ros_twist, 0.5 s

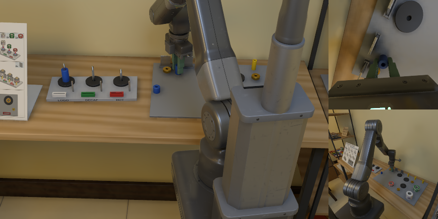R 591 40 31, 0 0 -100, -93 -37 0, 23. Base. Camera -807 298 975, 77 -12 -62, -14 -99 1

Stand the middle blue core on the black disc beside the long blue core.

twist: {linear: {x: 0.002, y: 0.001, z: 0.052}, angular: {x: 0.00, y: 0.00, z: 0.00}}
gripper: {position: 0.000}
cmd_vel: {linear: {x: 0.000, y: 0.000}, angular: {z: 0.000}}
